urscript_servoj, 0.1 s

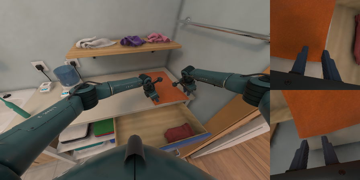R joints 84 37 -107 58 -106 74 -78, 600 -395 923, 10 -36 -93, 96 26 0, 27. L joints 73 -4 -90 54 -95 53 -21, 540 -153 923, 12 -47 -87, -97 -25 0, 28. Torso joints 472. Base. Head 0 43. Camera 112 0 1405, 73 0 -68, 0 -100 0
servoj([1.4677, 0.6438, -1.8622, 1.0074, -1.8479, 1.2871, -1.3599]) # right
rq_move(192) # right
servoj([1.2690, -0.0665, -1.5642, 0.9392, -1.6565, 0.9287, -0.3634]) # left
rq_move(190) # left
set_torso([0.472])
set_base([0.000, 0.000, 0.0000])
set_head([-0.0014, 0.7490])

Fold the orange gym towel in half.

servoj([1.4479, 0.6352, -1.8639, 0.9899, -1.8517, 1.2682, -1.3595]) # right
servoj([1.2540, -0.0743, -1.5672, 0.9179, -1.6578, 0.9166, -0.3795]) # left
set_base([0.000, 0.000, -0.0005])
